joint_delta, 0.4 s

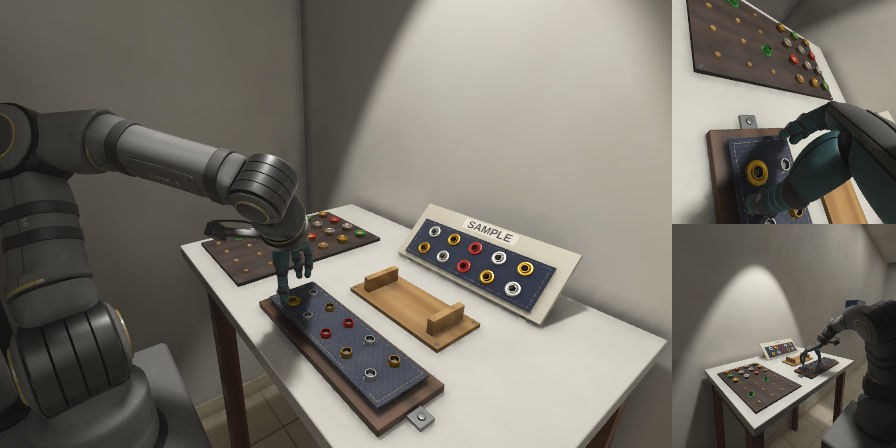R joints -97 39 -134 133 65 80 -98, 349 -5 48, 0 0 -100, 77 64 0, 67, tips 13 0 105, 17 79 107, 4 82 105. Torso joints 381. Base. Camera 106 -458 359, 54 75 -38, 81 -58 0

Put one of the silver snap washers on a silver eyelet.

R508478647397545422629487t500506500i500494499m500490500 B500500500
